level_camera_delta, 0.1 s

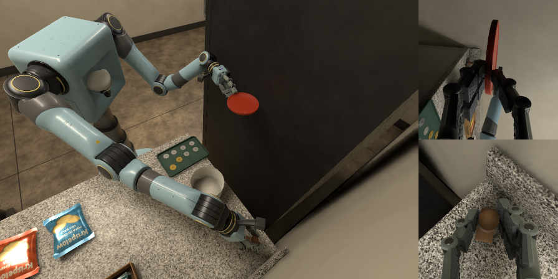R 174 677 128, 67 72 -17, -19 -6 -98, 25. L 127 536 665, 50 14 -86, 7 -99 -12, 9. Camera 1633, 3 79 61, 100 -4 0

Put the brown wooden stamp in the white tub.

R500500500500500500485 L500500500500500500491
